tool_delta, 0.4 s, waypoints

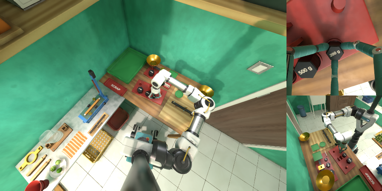R 103 892 360, 0 100 -2, 6 -2 -100, 28, tips 0 -19 199, 18 11 199, -18 11 200. Camera 935, 0 92 38, 100 0 0

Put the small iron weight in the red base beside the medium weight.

R518509446500501501506t500496500i503501500m497501500
